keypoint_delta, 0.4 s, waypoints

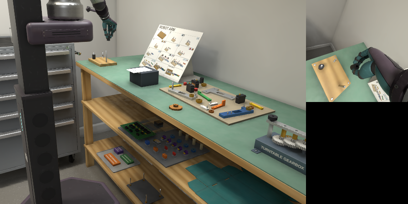R -285 273 1899, 0 100 2, 41 -1 91, 13, tips 15 32 125, 23 60 125, 6 61 126, -10 43 56, -22 42 51. Base. Camera 1301, 1 36 93, 100 -4 0

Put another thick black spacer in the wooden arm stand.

R450555559508500513492500491t500510497i499496499m500494497r500500500l501498501 B500500500
